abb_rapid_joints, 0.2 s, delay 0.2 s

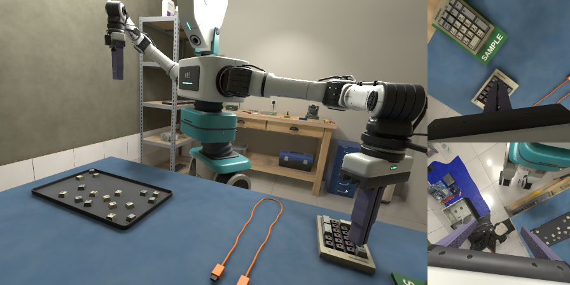R joints 134 40 -101 99 -54 102 -120, 394 -180 325, 0 0 -100, 0 100 0, 128. L joints 95 127 -95 85 87 -89 -139, 87 715 54, 0 0 -100, 99 -11 0, 3. Torso joints 373. Camera 536 881 316, -51 -83 -25, -86 51 8
T_ROB_R: MoveAbsJ [133.8,39.6,-101.1,98.8,-54.1,102.0,-120.2], vmax, fine, tool0;
T_ROB_R: g_MoveTo 128.0;
T_ROB_L: MoveAbsJ [94.9,127.4,-95.0,85.2,87.1,-88.6,-138.6], vmax, fine, tool0;
T_ROB_L: g_MoveTo 2.9;
Set_torso [373.1];

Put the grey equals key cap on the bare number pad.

T_ROB_R: MoveAbsJ [133.8,39.6,-101.1,98.9,-54.2,101.9,-120.2], vmax, fine, tool0;
T_ROB_L: MoveAbsJ [95.7,124.7,-93.6,99.4,87.0,-91.4,-112.5], vmax, fine, tool0;
T_ROB_L: g_MoveTo 25.9;
Set_torso [374.0];
